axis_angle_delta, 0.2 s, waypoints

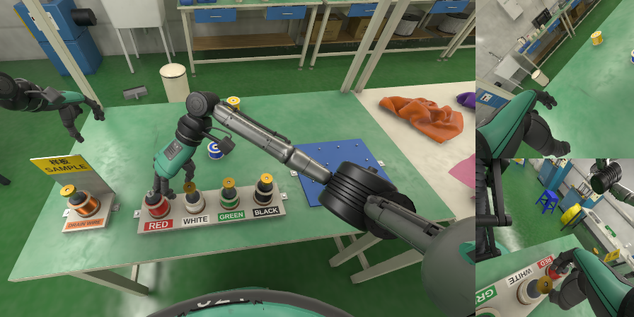R 386 93 117, 0 0 -100, -51 86 1, 34, tips 7 25 123, 24 74 125, 6 74 125, -10 41 66, -21 39 60. L 586 344 168, 1 -1 -100, -96 29 -1, 74, tips 15 -2 125, 23 -91 125, 7 -91 125, -10 -40 66, -22 -39 59. Base. Head -8 49. Camera 96 -9 569, 62 -9 -78, -13 -99 1

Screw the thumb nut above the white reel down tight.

right position: -0.3 -1.6 0.1; rotation: -0.37 0.83 -0.41 0.1; gripper: 4.3; thumb: 0.6 -1.0 0.1; middle: 0.0 0.0 0.0; little: 0.0 0.0 0.0
left position: 0.0 -0.1 0.1; rotation: 0.97 -0.23 0.05 0.1; gripper: 7.4; thumb: 0.0 -0.1 0.0; index: 0.0 0.0 0.0; middle: 0.0 0.0 0.0; ring: 0.0 0.0 0.0; little: 0.0 0.0 0.0
base: 0.0 0.0 0.0
head: -0.1 -0.1
